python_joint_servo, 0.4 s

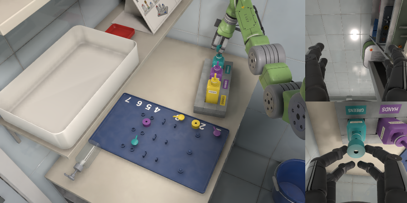R joints 54 51 29 24 153 121 -18, 501 -674 1022, 25 7 -97, -26 97 0, 30, tips 18 -22 146, 18 23 146, -18 10 142, -18 -10 142. L joints 23 -17 87 41 56 -143 123, 468 359 963, 0 0 -100, 0 -100 0, 126, tips 18 74 147, 18 -74 147, -18 -74 147, -18 74 147. Torso joints 741. Base. Camera 189 321 1873, 37 -52 -77, -86 -51 -7
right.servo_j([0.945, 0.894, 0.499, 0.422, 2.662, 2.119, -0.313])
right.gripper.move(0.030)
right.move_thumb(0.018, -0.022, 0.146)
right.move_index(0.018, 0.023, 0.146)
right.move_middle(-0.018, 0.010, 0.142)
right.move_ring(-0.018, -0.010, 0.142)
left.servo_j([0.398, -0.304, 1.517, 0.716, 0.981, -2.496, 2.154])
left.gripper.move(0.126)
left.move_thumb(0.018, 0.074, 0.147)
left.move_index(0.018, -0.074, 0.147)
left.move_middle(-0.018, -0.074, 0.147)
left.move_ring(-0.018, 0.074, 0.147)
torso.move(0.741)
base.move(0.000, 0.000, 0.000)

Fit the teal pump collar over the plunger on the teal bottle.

right.servo_j([0.945, 0.880, 0.479, 0.435, 2.679, 2.089, -0.301])
right.gripper.move(0.015)
right.move_thumb(0.018, -0.012, 0.143)
right.move_index(0.018, 0.009, 0.142)
